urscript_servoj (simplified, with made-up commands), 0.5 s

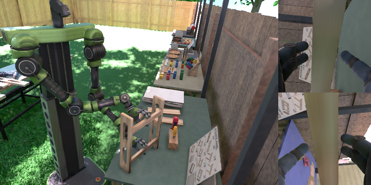R joints -59 29 71 -44 -75 62, 589 258 1136, 100 -1 0, 0 0 100, 54, tips 0 -36 145, 12 35 146, -12 35 146. L joints 7 -8 75 18 -18 -22, 590 255 877, 100 -1 0, 0 0 -100, 55, tips 0 36 145, 12 -36 146, -12 -36 146. Torso joints 752. Base. Camera 1206 -550 1867, -58 67 -46, 73 68 6
right: servoj([-1.0366, 0.5017, 1.2474, -0.7632, -1.3039, 1.0820])
right: rq_move(145)
right: set_thumb([0.000, -0.036, 0.145])
right: set_index([0.012, 0.035, 0.146])
right: set_middle([-0.012, 0.035, 0.146])
left: servoj([0.1198, -0.1362, 1.3066, 0.3127, -0.3143, -0.3794])
left: rq_move(145)
left: set_thumb([0.000, 0.036, 0.145])
left: set_index([0.012, -0.036, 0.146])
left: set_middle([-0.012, -0.036, 0.146])
set_torso([0.752])
set_base([0.000, 0.000, 0.0000])

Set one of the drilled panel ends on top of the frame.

right: servoj([-1.0500, 0.4848, 1.2769, -0.7660, -1.3221, 1.0829])
right: rq_move(144)
right: set_index([0.012, 0.036, 0.146])
right: set_middle([-0.012, 0.036, 0.146])
left: servoj([0.1251, -0.1664, 1.3352, 0.3264, -0.3141, -0.3959])
left: rq_move(123)
left: set_thumb([0.000, 0.045, 0.145])
left: set_index([0.012, -0.044, 0.146])
left: set_middle([-0.012, -0.044, 0.146])
set_base([0.000, 0.000, -0.0002])
